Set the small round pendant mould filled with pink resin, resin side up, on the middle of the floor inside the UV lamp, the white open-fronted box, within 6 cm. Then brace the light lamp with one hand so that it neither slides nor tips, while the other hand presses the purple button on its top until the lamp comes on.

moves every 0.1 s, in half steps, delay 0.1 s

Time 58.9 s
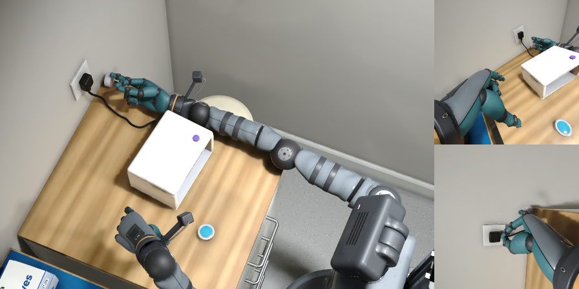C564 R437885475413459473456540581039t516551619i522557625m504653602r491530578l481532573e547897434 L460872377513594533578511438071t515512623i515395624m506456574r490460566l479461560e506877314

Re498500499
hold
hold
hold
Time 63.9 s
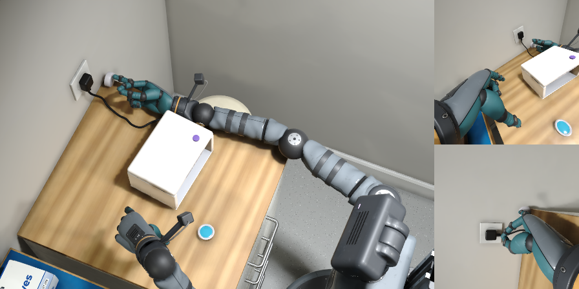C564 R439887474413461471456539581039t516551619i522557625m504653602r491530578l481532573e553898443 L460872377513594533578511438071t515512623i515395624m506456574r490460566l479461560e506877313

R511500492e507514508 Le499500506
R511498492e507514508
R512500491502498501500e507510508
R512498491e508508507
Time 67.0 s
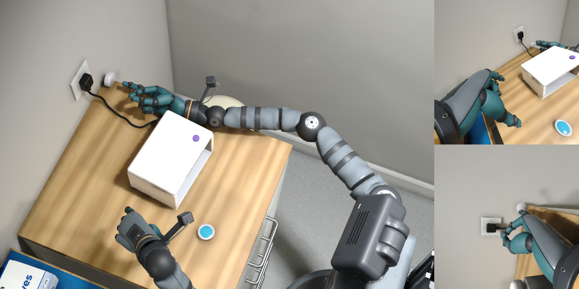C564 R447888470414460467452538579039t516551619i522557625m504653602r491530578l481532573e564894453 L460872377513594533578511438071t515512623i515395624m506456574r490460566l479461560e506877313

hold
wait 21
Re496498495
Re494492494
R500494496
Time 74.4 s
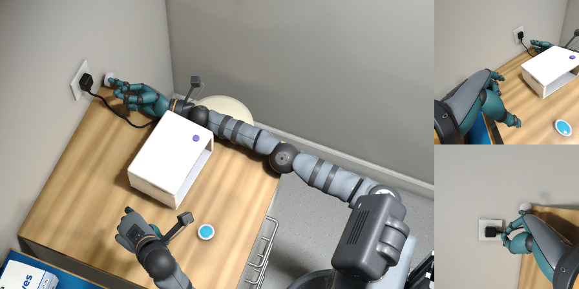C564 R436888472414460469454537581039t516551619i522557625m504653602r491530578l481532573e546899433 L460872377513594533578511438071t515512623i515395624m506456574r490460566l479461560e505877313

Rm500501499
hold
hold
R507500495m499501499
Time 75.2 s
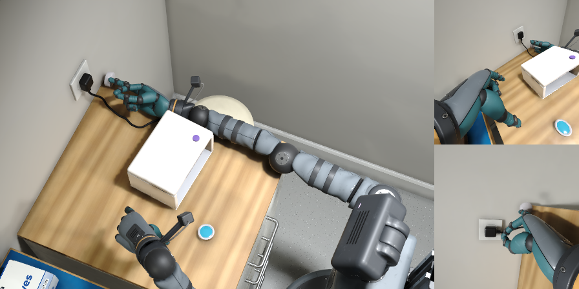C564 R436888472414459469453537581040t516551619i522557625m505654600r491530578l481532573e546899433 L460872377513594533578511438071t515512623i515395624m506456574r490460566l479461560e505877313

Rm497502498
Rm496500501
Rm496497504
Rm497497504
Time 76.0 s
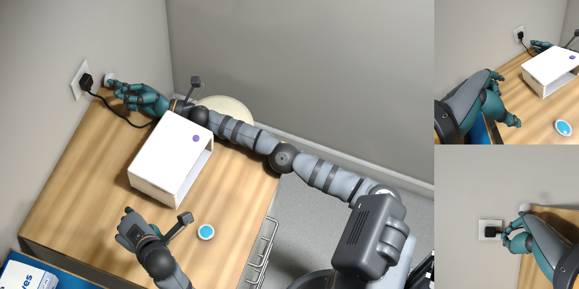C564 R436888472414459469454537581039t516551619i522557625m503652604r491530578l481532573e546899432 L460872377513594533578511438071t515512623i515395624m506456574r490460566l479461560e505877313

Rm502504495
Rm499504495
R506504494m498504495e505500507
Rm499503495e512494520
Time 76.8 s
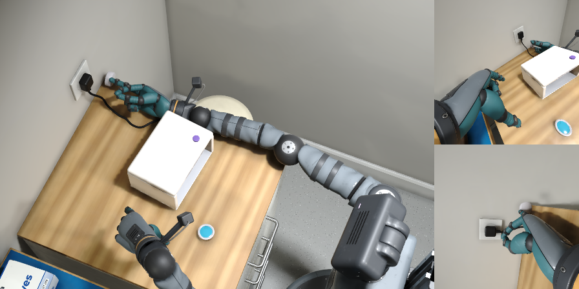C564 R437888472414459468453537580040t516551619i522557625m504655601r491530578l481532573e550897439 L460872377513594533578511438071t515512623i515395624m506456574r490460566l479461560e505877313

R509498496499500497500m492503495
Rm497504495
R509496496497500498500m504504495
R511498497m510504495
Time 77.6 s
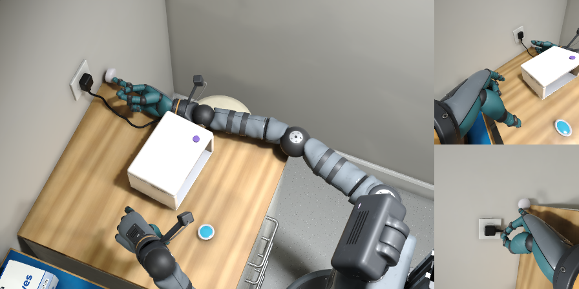C564 R439888471413462468454540579041t516551619i522556625m508656599r491530578l481532573e554897444 L460872377513594533578511438071t515512623i515395624m506456574r490460566l479461560e505877313

Rm497501499
R510498494499500497500m498498502
R511498492499498497500
R512498491499498497500m499498503
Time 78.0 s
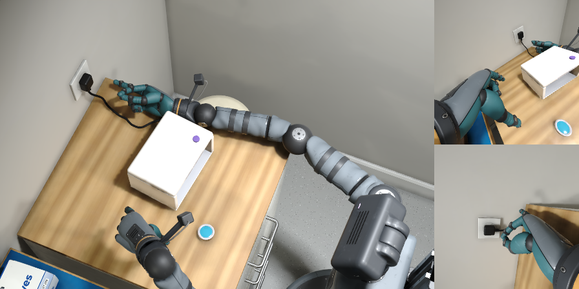C564 R439888471413463467453541578040t516551619i522556625m504655600r491530578l481532573e556896446 L460872377513594533578511438071t515512623i515395624m506456574r490460566l479461560e505877313

R512498491499498497500m500498502
R512498491497498496500
R511498492e506484506 Le502500505
R511498492499500497500e505482503
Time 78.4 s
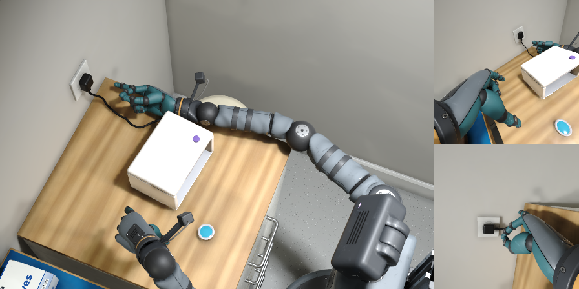C564 R440888470413465466453543577039t516551619i522556625m504653602r491530578l481532573e557894447 L460872377513594533578511438071t515512623i515395624m506456574r490460566l479461560e505877313

R511496492499500497500e507486504
R512498491499500497500e505486503
R514498492499500497500e506486506
R514498492e507486504
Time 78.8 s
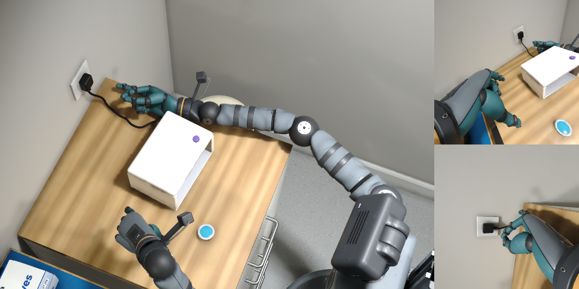C564 R442888470412467466454545576039t516551619i522556625m504653602r491530578l481532573e559890449 L460872377513594533578511438071t515512623i515395624m506456574r490460566l479461560e505878313

R511496492
R511494492498500499500
R511494492
R511494492501498498500
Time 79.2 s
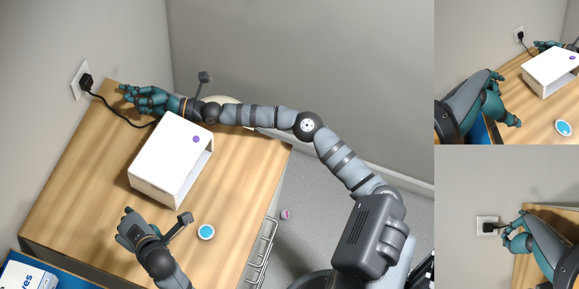C564 R443888469412467466454546576039t516551619i522556625m504653602r491530578l481532573e561886450 L460872377513594533578511438071t515512623i515395624m506456574r490460566l479461560e505877313

R511494492501498498500
R510494494
R507494495
hold
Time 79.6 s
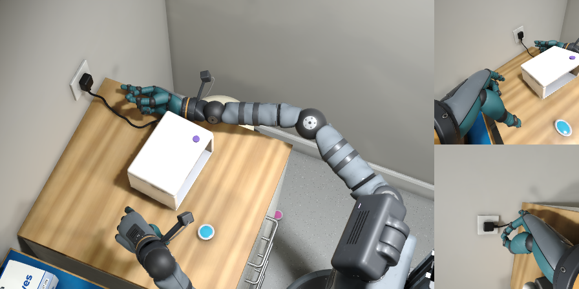C564 R445887469412468465454546576039t516551619i522556625m504653602r491530578l481532573e562884450 L460872377513594533578511438071t515512623i515395624m506456574r490460566l479461560e505877313

hold
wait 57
R516484509
R531470522
R548460536503500499500
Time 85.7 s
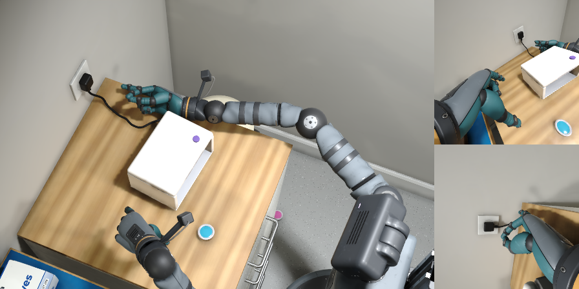C564 R446885471412468466454546576039t516551619i522556625m504653602r491530578l481532573e565883452 L460872377513594533578511438071t515512623i515395624m506456574r490460566l479461560e505877313

R563460542507496495500
R585478541521492491500
R604498535532490488500
R612508529540486486500
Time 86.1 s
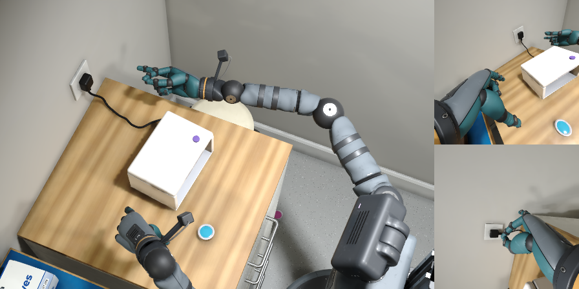C564 R462880480412477459453540579039t516551619i522556625m504653602r491530578l481532573e583887462 L460872377513594533578511438071t515512623i515395624m506456574r490460566l479461560e505877313

R614514525546484484500
R613518524547484483500
R612520522546482480500
R610522521544480479500
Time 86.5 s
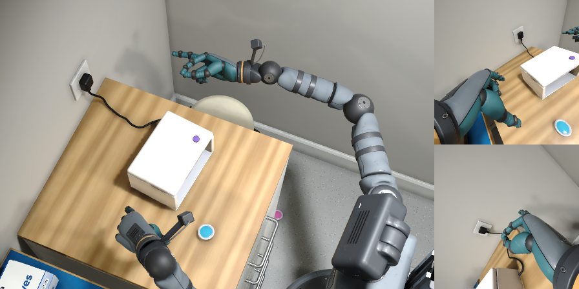C564 R487884487415504447449520583039t516551619i522556625m504653602r491530578l481532573e603894467 L460872377513594532578511438071t515512623i515395624m506456574r490460566l479461560e505877313

R606524523545478477500
R604528524544478474500
R602528523542480473500
R600528522542480473500
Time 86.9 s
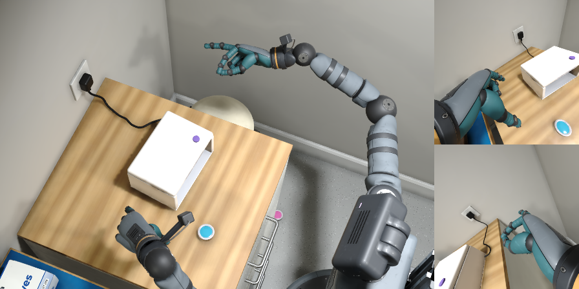C564 R511891493428538442438502579039t516551619i522556625m504653602r491530578l481532573e615895466 L460872377513594533578511438071t515512623i515395624m506456574r490460566l479461560e505877313

R598528521542478471500
R596528522540480470500
R591528521539480471500
R578526516534482473500
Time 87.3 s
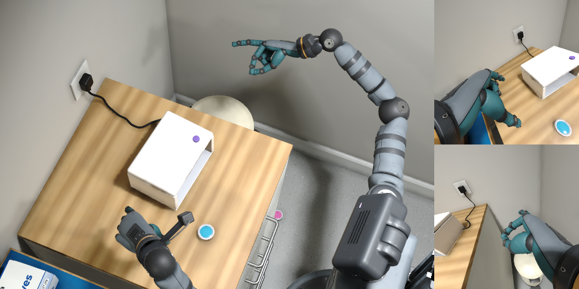C564 R533899499448569450427494568039t516551619i522556625m504653602r491530578l481532573e622895464 L460872377513594532578511438071t515512623i515395624m506456574r490460566l479461560e505877313

R562520512526486478500
R545514509520490484500
R531508506513494489500
R516504500507496495500
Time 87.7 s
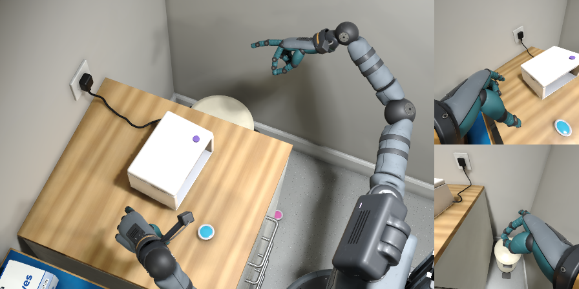C564 R547904502464584460420494559039t516551619i522556625m504653602r491530578l481532573e624894464 L460872377513594532578511438071t515512623i515395624m506456574r490460566l479461560e505878313

R505502498504498497500
R502500497
hold
hold
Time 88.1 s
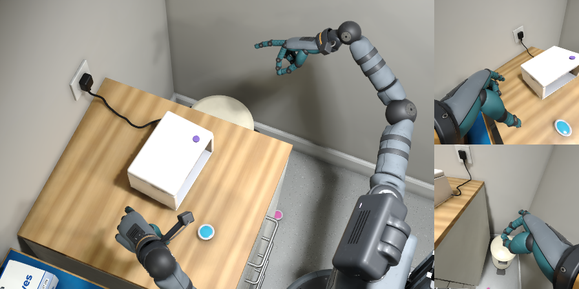C564 R548905503466586461419494558039t516551619i522556625m504653602r491530578l481532573e624894464 L460872377513594532578511438071t515512623i515395624m506456574r490460566l479461560e505877313

hold
hold
hold
R497500498
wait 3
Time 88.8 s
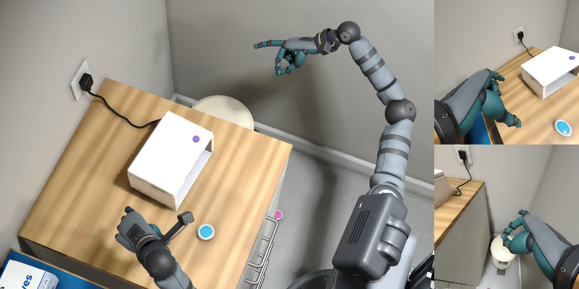C564 R548905503466585461419494558039t516551619i522556625m504653602r491530578l481532573e624894464 L460872377513594532578511438071t515512623i515395624m506456574r490460566l479461560e505877313

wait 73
Rt502503499i499489496
Rt501494502i499500500m500488511
Rt499473507i499520504m499443524r500501499l501500499
Rt498452506i498539501m500403500r499505494l501501496
Rt499446501i496544497m502411465r499508489l499504490
Rt499462497i495529495m503453451r499506492l499505491
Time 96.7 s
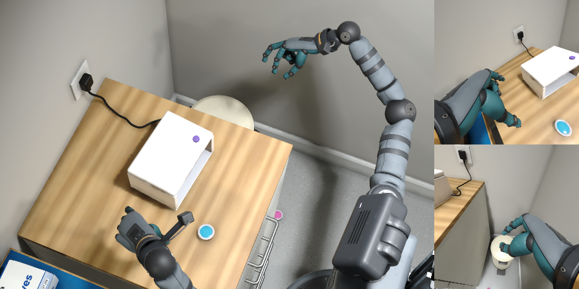C564 R548905503466585461419494558047t515515627i521586628m503570617r491533573l481533569e624894464 L460872377513594532578511438071t515512623i515395624m506456574r490460566l479461560e505877313

Rt500481496m502488469r500503497
Ri497503498m500499490r500501500
Rt501499500m500500497r500501500l500501499
hold
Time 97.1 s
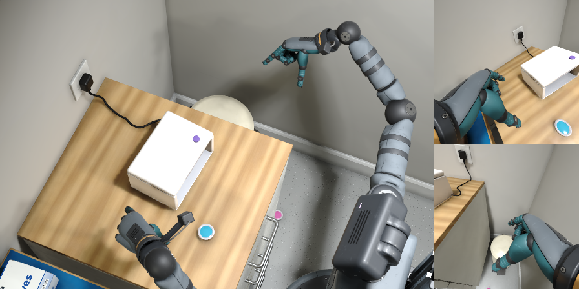C564 R548905503466585461419494558071t515488623i516604624m506544576r490538568l479537562e624894464 L460872377513594532578511438071t515512623i515395624m506456574r490460566l479461560e505877313

Ri500503499r500501499
Rl500501499
Rr500501499
hold
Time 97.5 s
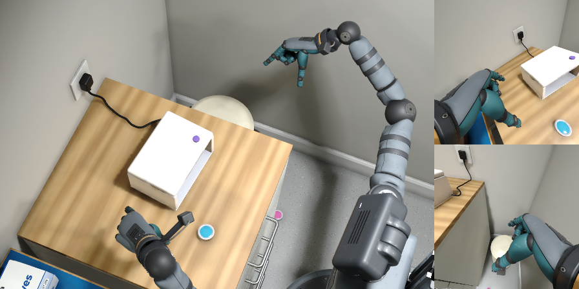C564 R548905503466585461419494558071t516488623i515604624m506544575r490539567l479539561e624894464 L460872377513594532578511438071t515512623i515395624m506456574r490460566l479461560e505877313

Rl500500499
hold
Rt500505501i500499500
R505514496499504502500t500510501i500493501 L509488500501498503500
R510538490499510502500t500515501i500489501 L519470506500496509500
R518562485498516503500t500513500i500491500 L532448513501494514500
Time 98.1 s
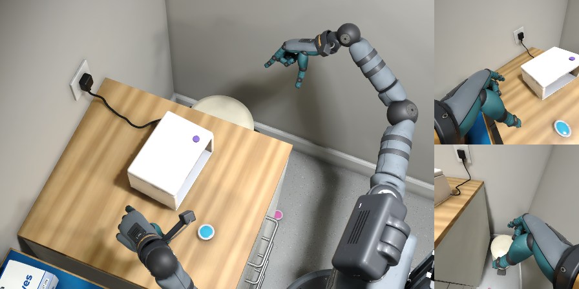C564 R548909502464585462421494561056t516499625i515596627m506544575r490540566l479539560e628895462 L462869378509594532579513439071t515512623i515395624m506456574r490460566l479461560e506876314

R522584480497522505500t499505500i500494499 L540430518503490520500
R526600478497526505500t499501500i500497499e572478458 L544416520502488524500
R526608474496528507500t500511500i500494500m500500499r500501499l500501499 L547408522503486527500
R526612474496530507500t500503500i500499500r500501500l500501500 L549404523505486528500
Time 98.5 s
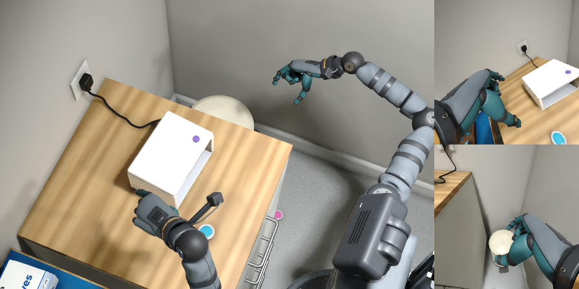C564 R553930497454583467434493575044t515507625i515588626m506544574r490540566l479539559e644892454 L470851383490593534580528447071t515512623i515395624m506456574r490460566l479461560e510867317

R525612473496530507500t500504500i500495500 L546404524504486530500
R521592475497526505500t500497500i500500499 L538420519502488524500
R515566481498520503500m500500501l500499500 L528442511502490517500
R511552485499516502500i500502500 L519454506503492515500
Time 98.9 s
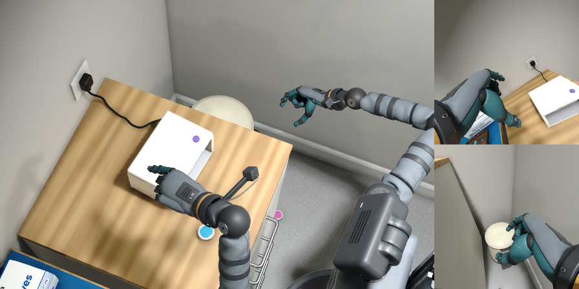C564 R558951493445580475450493586041t515509625i515586625m506544574r490541566l479539560e648889451 L478833388470589534578543455071t515512623i515395624m506456574r490460566l479461560e517856322

R510550487499514502500 L518454505503492515500
R511550485498512503500 L518454508501492514500
R509550484500514504500 L520454509501494514500
R510552483500514504500 L519452506503494515500
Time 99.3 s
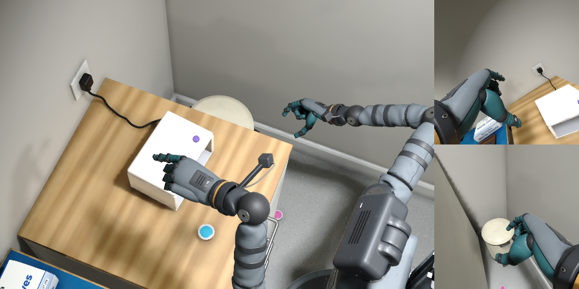C564 R559962490440578480460493591043t515508625i515587625m506544575r490541566l478539560e642884454 L481823390458585533575553460071t515512623i515395624m506456574r490460566l479461560e523850326

R513556485498516503500 L518452505503492515500
R513562482498518503500 L519450506502492517500
R517586473498524503500 L521444507501490519500
R520606468497528505500 L519444506501490519500
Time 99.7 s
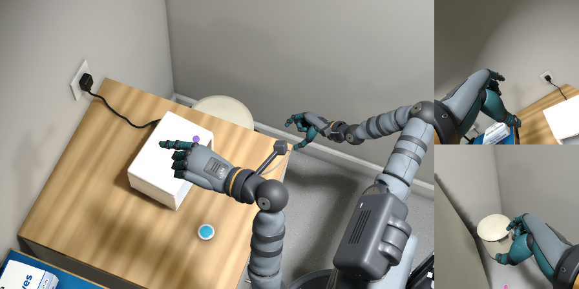C564 R562978486436576487474494596043t515508625i515587625m506544575r490541566l478539560e635890459 L485811392446578531570562465071t515512623i515395624m506456574r490460566l479461560e531844331

R521612466496532507500 L515458506501492514500e547478519
R521612463496532507500 L508472502501496510500e533486511
R520612461497532505500 L504486497502498505500e515496506
R517610461499534506500 Le503500504
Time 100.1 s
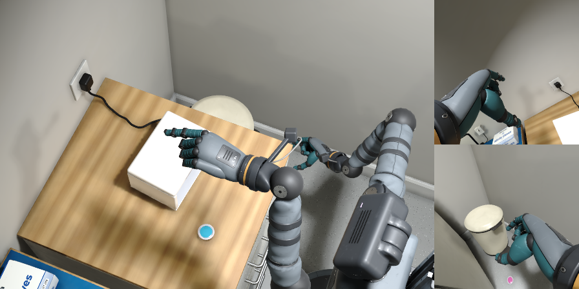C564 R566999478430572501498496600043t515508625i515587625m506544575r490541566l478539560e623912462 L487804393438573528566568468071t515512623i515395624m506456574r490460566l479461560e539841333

R515610460498534508500
R513604461496530507500
R511586465497526505500
R508566473498522503500
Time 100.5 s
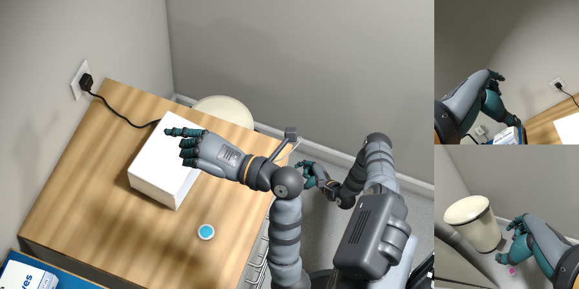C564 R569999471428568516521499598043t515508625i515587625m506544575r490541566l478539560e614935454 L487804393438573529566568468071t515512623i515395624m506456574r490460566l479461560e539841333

R506550481499516502500
R504536484499510502500 L502500497
R502518492500506500500
hold
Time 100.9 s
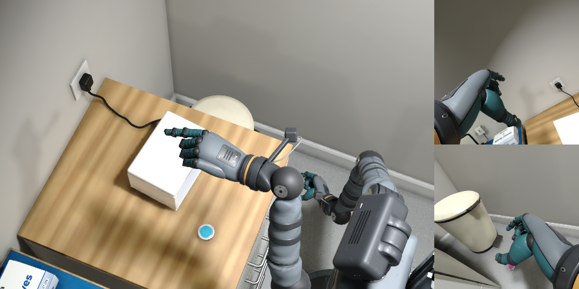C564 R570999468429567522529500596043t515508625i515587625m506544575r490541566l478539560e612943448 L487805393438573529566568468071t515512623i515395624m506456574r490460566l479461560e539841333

R498500499
hold
hold
R501498498
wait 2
L500500496
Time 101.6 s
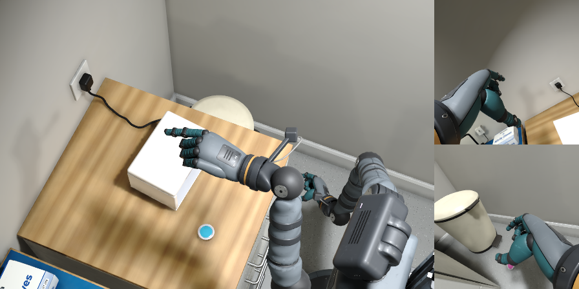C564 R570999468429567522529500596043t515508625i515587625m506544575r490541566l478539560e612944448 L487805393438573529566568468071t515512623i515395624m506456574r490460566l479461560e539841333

L498500495
hold
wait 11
R500502500 L502502497e502504501
R500508500e496510503 L502510497e502512501
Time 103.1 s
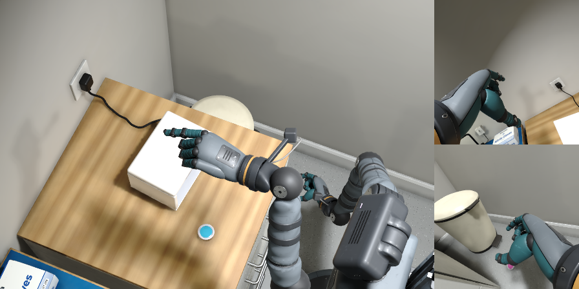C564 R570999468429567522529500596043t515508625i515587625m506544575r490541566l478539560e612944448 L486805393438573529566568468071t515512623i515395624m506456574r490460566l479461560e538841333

R501516498e496518503 L502518497e501520503
R501526498e499526502 L502526497e501528503
R501534498e500536500 L502534497e499536502
R501542498e499542497 L500542496e493542496
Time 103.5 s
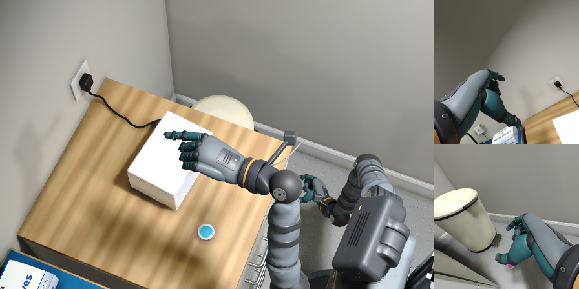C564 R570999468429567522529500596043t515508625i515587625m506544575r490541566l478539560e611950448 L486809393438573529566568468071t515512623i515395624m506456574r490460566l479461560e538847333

R500548500e497546494 L500550496e483546490
R500542500e499542497 L502546497e489544496
R501538498e500540500 L502540497e496542500
R500538500e500540500 L504538497e499540502
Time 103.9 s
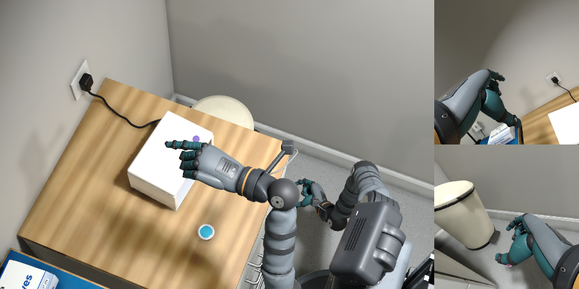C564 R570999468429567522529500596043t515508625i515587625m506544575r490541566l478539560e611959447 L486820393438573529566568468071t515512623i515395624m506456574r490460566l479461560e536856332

R500536500e499538502 L502536497e503538502
R500536500e499538502 L502538497e502540501
R500536500e501538503 L502536497e503540504
R500538500e500540500 L500540496e499540502
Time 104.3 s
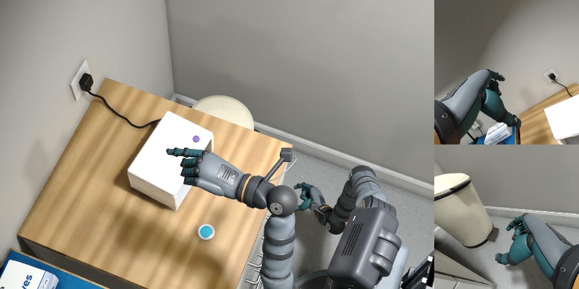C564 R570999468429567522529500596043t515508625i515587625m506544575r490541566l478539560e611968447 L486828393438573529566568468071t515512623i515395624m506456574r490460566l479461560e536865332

R501536498e502538501 L502538497e501540503
R501536498e501538503 L502536497e503540504
R500538500e500540500 L501540498e500540500
R500538500e500540500 L501540498e498540499
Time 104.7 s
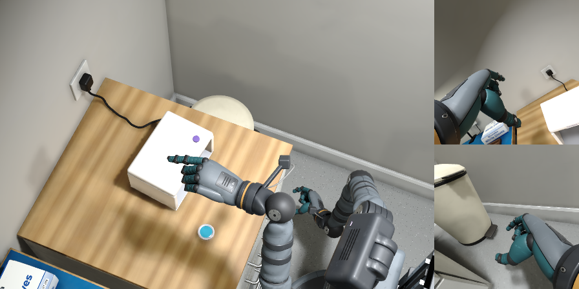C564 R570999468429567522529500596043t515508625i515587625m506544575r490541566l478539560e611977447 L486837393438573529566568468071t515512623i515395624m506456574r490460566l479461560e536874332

R501536498e499538502 L500538496e501540503
R500538500e499540502 L502538497e501540503
R500538500e500540500 L502538497e501540503
R501540498e500540500 L502538497e499540502
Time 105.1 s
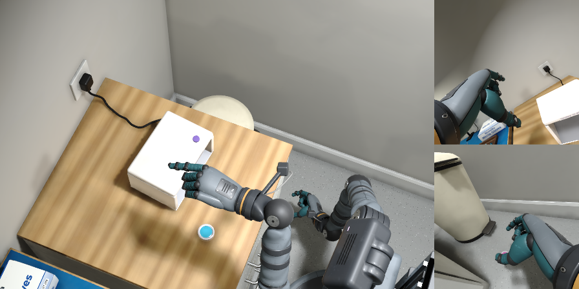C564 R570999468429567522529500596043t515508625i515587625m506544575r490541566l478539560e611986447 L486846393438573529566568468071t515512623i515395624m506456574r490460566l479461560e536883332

R500536500e499538502 L502538497e501540503
R500536500e501538503 L501538498e502540501
R500536500e502538501 L501538498e502538501
R500540500e500540500 L502540497e498540499
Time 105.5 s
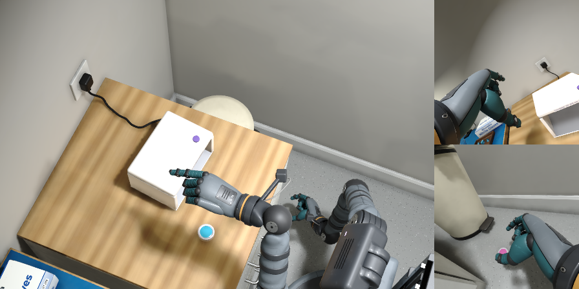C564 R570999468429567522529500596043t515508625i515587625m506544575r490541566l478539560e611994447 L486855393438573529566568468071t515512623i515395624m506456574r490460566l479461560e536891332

R500540500e498540499 L502540497e497542501
R500538500e499538502 L499538497e501540503
R500536500e499538502 L501538498e503540504
R500536500e501538503 L502536497e503540504
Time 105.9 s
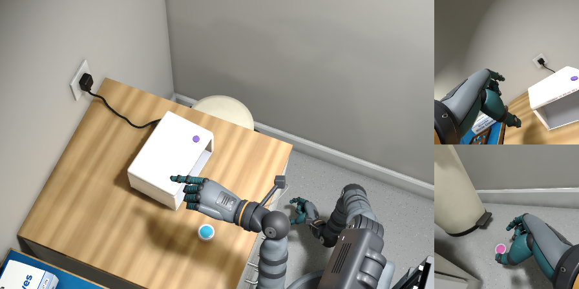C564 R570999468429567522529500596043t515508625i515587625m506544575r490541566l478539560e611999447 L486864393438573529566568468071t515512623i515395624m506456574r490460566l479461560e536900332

R501534498e501536503 L502536497e504538505
R501530498e503532506 L502530497e512534507
R500522500e502526508 L502522497e517528510
R500512500e502514505 L502512497e509518508
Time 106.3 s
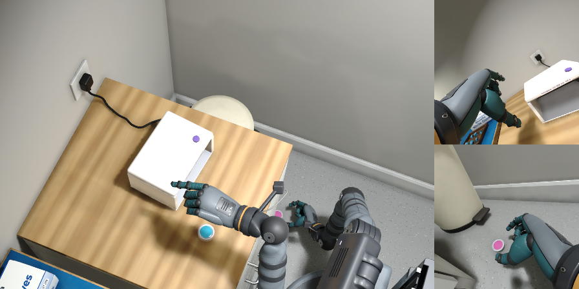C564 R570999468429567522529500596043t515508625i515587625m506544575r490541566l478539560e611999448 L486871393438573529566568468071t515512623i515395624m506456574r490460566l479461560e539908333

hold
hold
hold
hold
